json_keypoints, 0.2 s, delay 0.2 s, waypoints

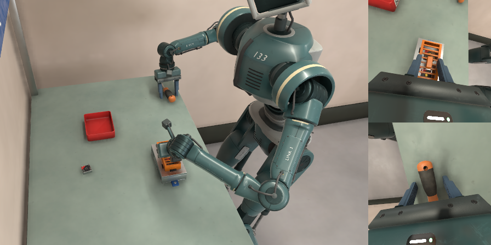R 267 -391 15, -1 20 -98, 100 3 0, 64. L 406 26 80, -4 -71 -70, -100 6 0, 39. Base. Camera 726 953 1000, -29 -72 -63, -94 34 4
{"right": {"points": [268.6, -414.7, 132.4, 225.3, -391.8, 15.0, 309.4, -389.4, 14.6]}, "left": {"points": [410.9, 111.0, 164.3, 376.2, 27.8, 79.7, 435.2, 24.2, 79.7]}, "base": [0.0, 0.0, 0.000]}

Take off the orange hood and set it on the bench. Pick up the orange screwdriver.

{"right": {"points": [268.6, -414.7, 133.2, 254.5, -390.8, 15.7, 280.5, -390.2, 15.6]}, "left": {"points": [409.9, 111.3, 164.6, 395.6, 26.7, 80.1, 415.6, 25.7, 80.1]}, "base": [0.2, -0.2, 0.000]}
